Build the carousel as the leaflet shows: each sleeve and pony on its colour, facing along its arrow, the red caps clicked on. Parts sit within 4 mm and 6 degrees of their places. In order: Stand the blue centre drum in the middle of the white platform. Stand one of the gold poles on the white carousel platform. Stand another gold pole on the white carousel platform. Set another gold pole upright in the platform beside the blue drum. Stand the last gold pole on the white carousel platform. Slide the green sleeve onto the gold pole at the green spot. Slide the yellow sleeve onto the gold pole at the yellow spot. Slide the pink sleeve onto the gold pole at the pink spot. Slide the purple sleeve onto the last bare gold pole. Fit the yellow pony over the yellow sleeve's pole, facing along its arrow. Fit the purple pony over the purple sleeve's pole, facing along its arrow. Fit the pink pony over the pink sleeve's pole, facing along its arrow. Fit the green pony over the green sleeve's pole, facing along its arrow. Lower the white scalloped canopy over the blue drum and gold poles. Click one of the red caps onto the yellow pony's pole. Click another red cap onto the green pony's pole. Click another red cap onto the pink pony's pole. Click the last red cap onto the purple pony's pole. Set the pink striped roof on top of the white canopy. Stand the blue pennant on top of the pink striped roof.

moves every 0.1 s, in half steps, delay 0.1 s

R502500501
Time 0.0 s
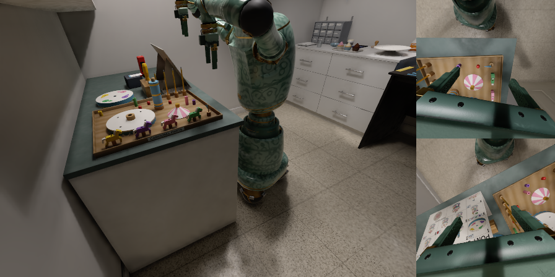C534 R468526557500600500521500402110e488496622 L502551468501600500520500402110e535506404

L507506494503504499500
R500498500 L515518482508512495500
L529536464514522491500
L541554450520532486500
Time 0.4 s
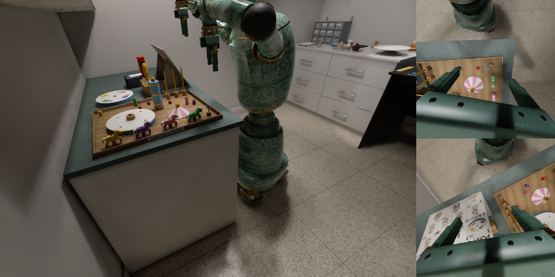C534 R468526557500600500521500402110e488496622 L504554466503600504515503401110e536508402

L553566441524538483500
L558570439523538479500
L561572442519538479500
L563574443515536478500
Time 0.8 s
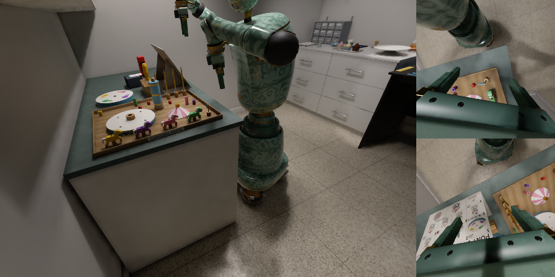C534 R468526556500600500521500402110e488496622 L514567454518597518490520402110e551525392

L567574444512534479500
L568574447511534478500
L569574450508532480500
L568574452505530483500
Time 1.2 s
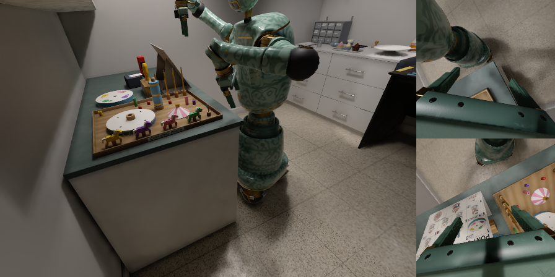C534 R468526557500600500521500402110e488496622 L530585441539590520469533411110e568537389

L570574452504528484500
L573576456502528484500
L572576457500526483500
L572576459500526485500
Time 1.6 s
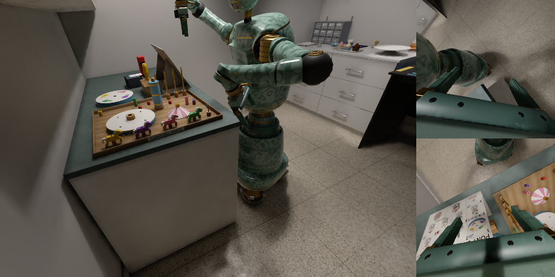C534 R468526557500600500521500402110e488496622 L543599433552585514457540419110e576539389

L573578462498524489500
L574578464497524490500
L575578467497522490500
L574576471497520492500
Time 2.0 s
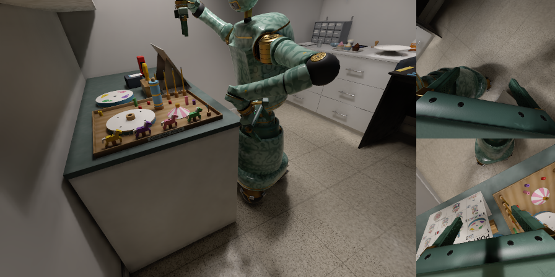C534 R468526557500600500521500402110e488496622 L559616425561579504448544427110e582541390

L573578473496520494500
L572578475495520496500
L573578477494518498500
L573578479494516498500
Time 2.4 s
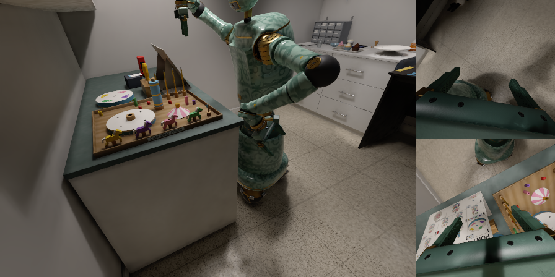C534 R468526557500600500521500402110e488496622 L574632419565576493440545434110e583542391

L574580482494516500500
L572580485493514502500
L573580488494514504500
L572582492493514506500e485548505
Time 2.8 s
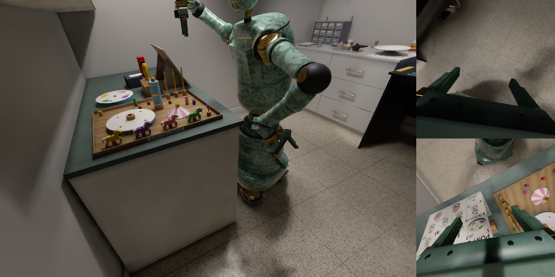C534 R468526557500600500521500402110e488496622 L592651415564575482433542439110e576550390

L572582496494512509500e489558511
L575582501494510510500e492562514
L571582504494508515500e495566519
L572582509494508515500e501572526
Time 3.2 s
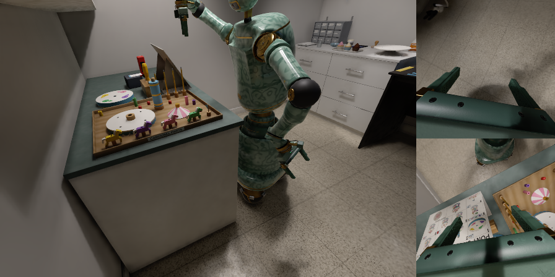C534 R468526557500600500521500402110e488496622 L605667415558577474426536443110e574559392

L568580514493508517500
R502500501 L566582519492506520500
L565582525492504525500
L560580532494502528500
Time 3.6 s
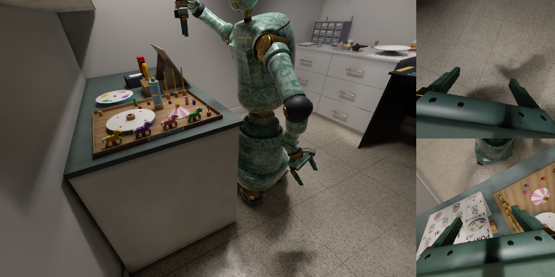C534 R468526557500600500521500402110e488496622 L619684419547582468420523444110e575576399

L556580543491500533500
L550576554489496539500
L541570565487494544500
L529562574486492548500e566566612
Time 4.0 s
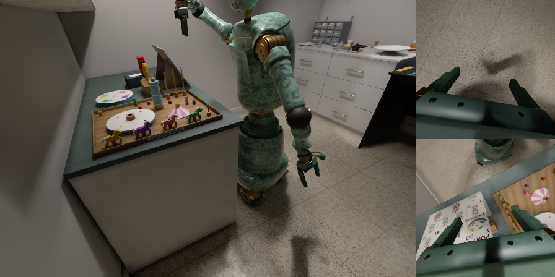C534 R468526557500600500521500402110e488496622 L632703430522589461419495442110e589596419

L518544569487490544500
L506526556489492534500
L501512535492494520500
L499506514496498509500
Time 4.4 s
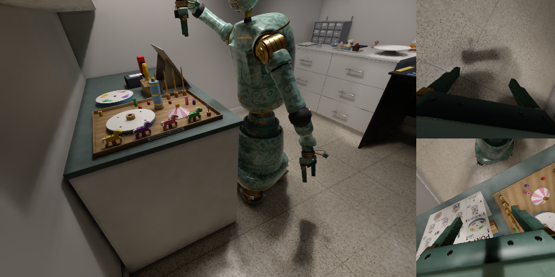C534 R468526557500600500521500402110e488496622 L635709441503589455426472439110e597603435

hold
L500500500500500500500
hold
R494498500501506503500
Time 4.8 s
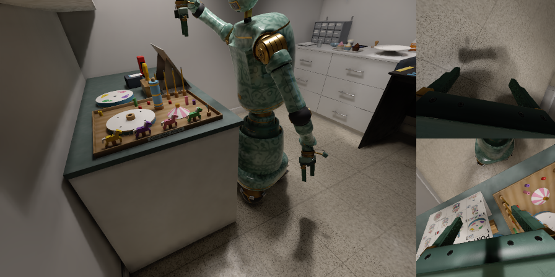C534 R468526557500600500521500402110e488496622 L635710442502589454427470439110e599604438

R470490495505524510500
R433478489509552521500e491482462
R404466486511578532500e486476443
R393460488508592540500e487474435
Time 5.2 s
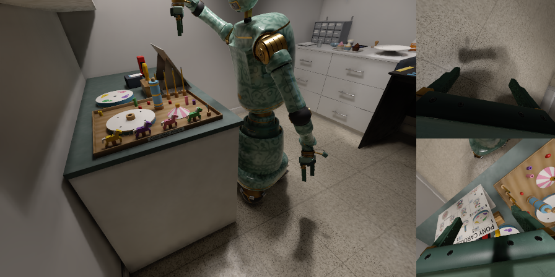C534 R459523555490599506496505400110e487494618 L635710442502589454427470439110e599604438

R408458494506584539500e495476442
R438468499503560531500e494484455
R470482499502528518500
hold
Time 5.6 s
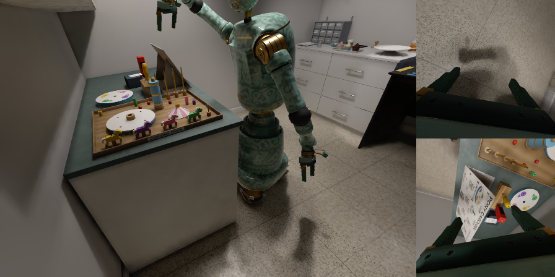C534 R443516554474595518446502416110e485490607 L635710442502589454427470439110e599604438

hold
hold
R500500500500500500500
L500498500
R502502501e499498502 L498492499e516486498
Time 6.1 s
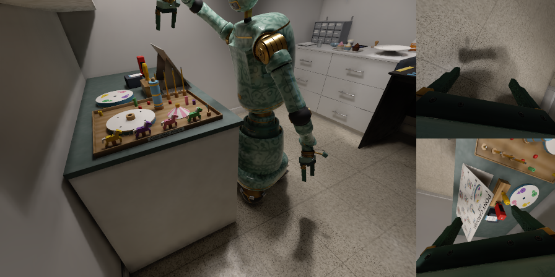C534 R442516554473594519445501416110e485489606 L635710442502589454427470439110e599604438

Re499496504 L498486499e525474497
R502500501e497494503 L501480498e529466498
Re497492503 L500478500e526466499
R497502501e498490506 L500470500e529460498
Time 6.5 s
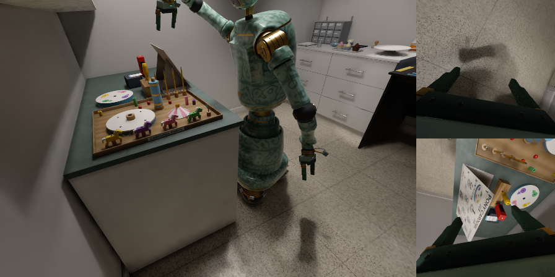C534 R443516554473594519445501416110e485488606 L634707442502589454427470439110e602600438

Re498488506 L500466500499500502500e529456498
Re498486506 L500462500e529452498
Re498486506 L500460500e527450498
Re498484506 L500456500e527448498
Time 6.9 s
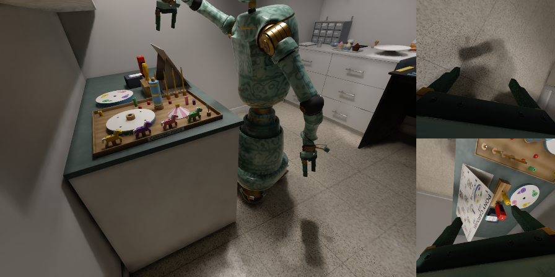C534 R442516554473594519445501416110e484486608 L634699442502589454427469439110e608591437

Re499484504 L499456502e529446498
R502500501e499484504 L500454500e529446498
Re500484504 L500454500e526446499
Re500484504 L502456501e525448503
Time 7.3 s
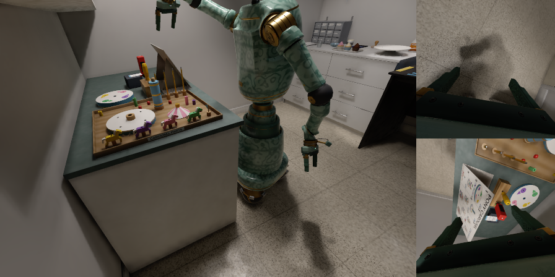C534 R442516554473594519445501416110e484483609 L634690442502589454427469439110e614580437

Re500484504 L502460501e526450506
Re501484503 L502462501e525452508
R502498501e501484503 L500464500e522454509
Re501486503 L499468502e519460512
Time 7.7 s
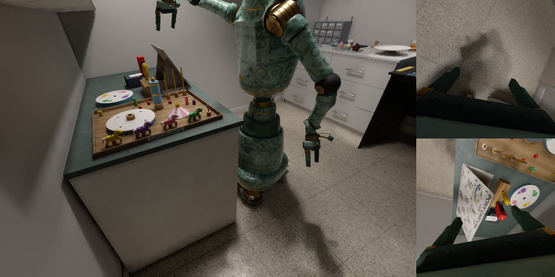C534 R442516554473594519445501416110e484479610 L634682442502589454427469439110e619569437

Re502488501 L502474501e518466509
Re500490500 L502480501e516474508
R500498500 L502484501e517478507
Le516484508
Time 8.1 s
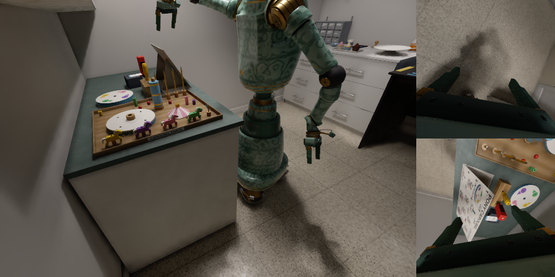C534 R442516554473594519446501416110e485477610 L634677442502589454427469439110e623562440

hold
R500498500502500501500
R500498500
hold
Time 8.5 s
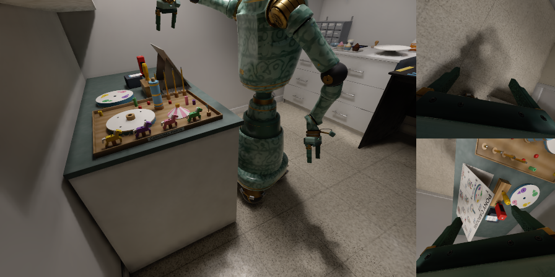C534 R442516554473594519446501416110e485476610 L634676442502589454427469439110e625561441

hold
B500499502
B499495507
B499489514
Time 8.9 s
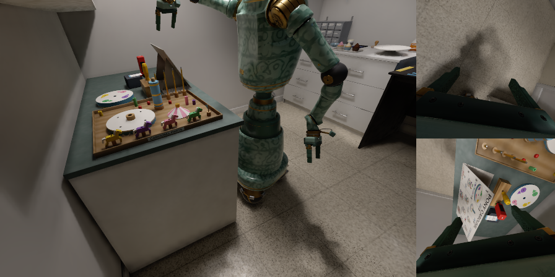C534 R442516553473594519446501416110e485476610 L635676443502589454427469439110e625561441

B498483522
B497477530
B497471538
B497466545
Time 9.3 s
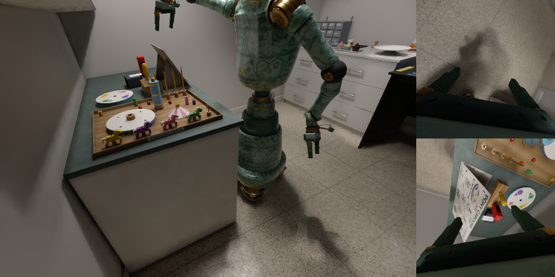C534 R440516551471594517452501412110e480476610 L640676454505589454432469434110e630561450

L500498500501500498500 B497462551
B496457556
B496453561
B496450566
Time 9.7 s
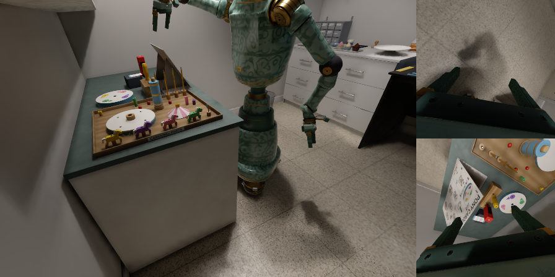C534 R437516546469594513466501406110e467476610 L649676480513589456443470424110e639560473

B496448569
B496445573
B496443575
B496442576
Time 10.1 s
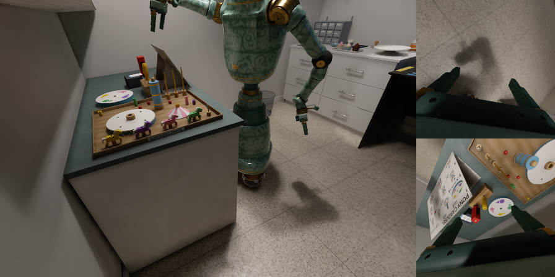C534 R433516538467594506485501401110e450476607 L654676516521589459459470414110e646560506

B496442576
B497443576
B497445573
L500500500 B496446571
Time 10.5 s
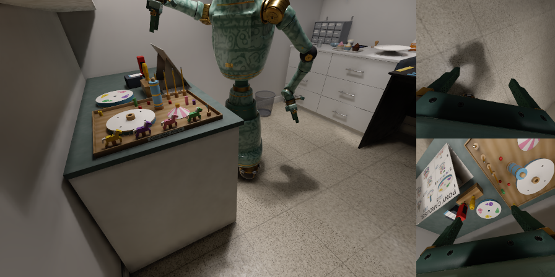C534 R431516529467594499507501400110e433476600 L652676556529589465479470407110e646560544

B496448568
B496451564
B496455559
B496460553
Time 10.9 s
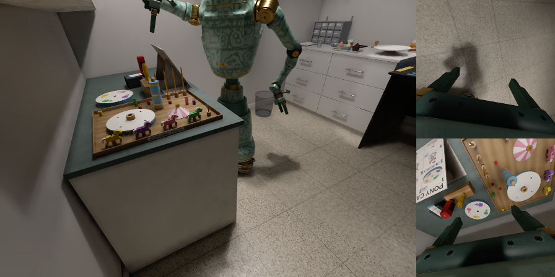C534 R431516521467594492526501404110e419476591 L642676590536589471497470405110e638560578

B497464548
B497469540
B497475533
B498481526
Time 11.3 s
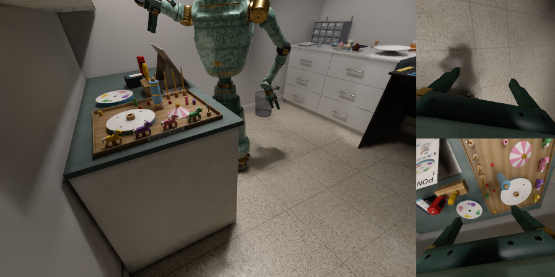C534 R431516515469594488540501408110e409476581 L631676613540589476511470405110e627560604

B499486519
B499492511
hold
hold
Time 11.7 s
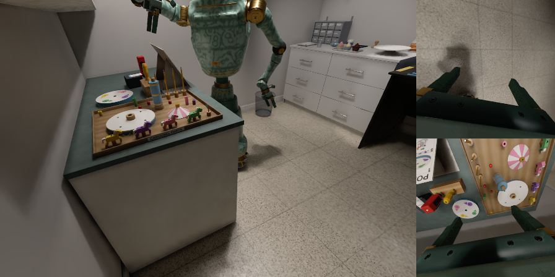C534 R432516513469594487543501410110e407476578 L628676619541589478514470406110e624560609

hold
hold
hold
hold
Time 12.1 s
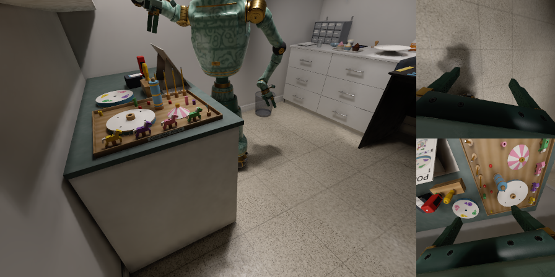C534 R432516513469594487543501410110e407476578 L628676619540589478514470406110e624560609

hold
E494500
E473499
E442498
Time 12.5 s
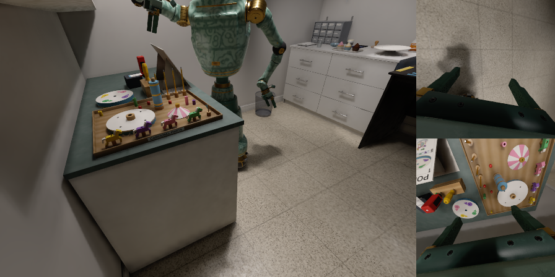C534 R432516513469594487543501410110e407476578 L628676618540589478514470406110e624560609

E406496
E377495
E360495
E358495
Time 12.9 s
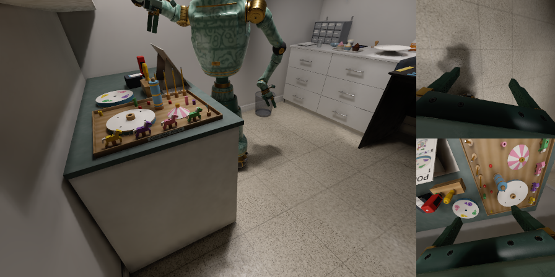C534 R432516513469594487543501410110e407476578 L628676618540589478514470406110e624560609

E369495
E394496
E430497
hold
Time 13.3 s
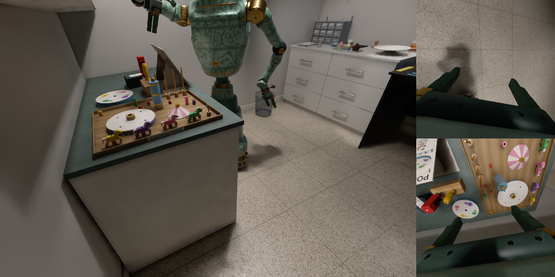C534 R432516513469594487543501410110e407476578 L628676618540589478514470406110e624560609

hold
hold
hold
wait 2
R496518488500500500468
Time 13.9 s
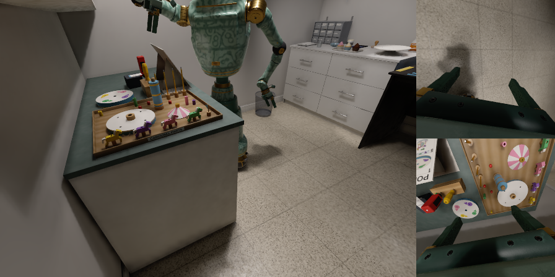C534 R432516513469594487543501410110e407476578 L628676618540589478514470406110e624560609

R492540473
R487566456
R484582444
R480592436497500501500
